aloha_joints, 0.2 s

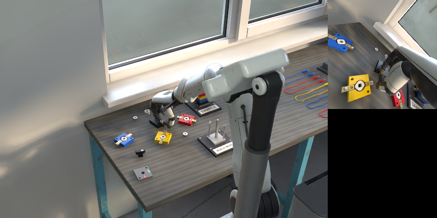R joints 11 25 105 42 17 -66, 723 -72 20, 7 -4 -100, 99 14 7, 10, tips 24 44 155, 25 86 157, 9 64 89, -15 61 80, -31 60 72. Torso joints 348. Base. Camera -514 642 1128, 70 -41 -59, -50 -86 0
[0.197, 0.429, 1.833, 0.724, 0.300, -1.149, 0.07, 0.024, 0.044, 0.155, 0.025, 0.086, 0.157, 0.009, 0.064, 0.089, -0.015, 0.061, 0.080, -0.031, 0.060, 0.072, 0.348, 0.000, 0.000, 0.000]

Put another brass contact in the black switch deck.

[0.199, 0.431, 1.831, 0.733, 0.305, -1.156, 0.00, 0.025, 0.053, 0.151, 0.027, 0.076, 0.152, 0.009, 0.064, 0.090, -0.015, 0.061, 0.079, -0.031, 0.060, 0.073, 0.348, 0.000, 0.000, 0.000]
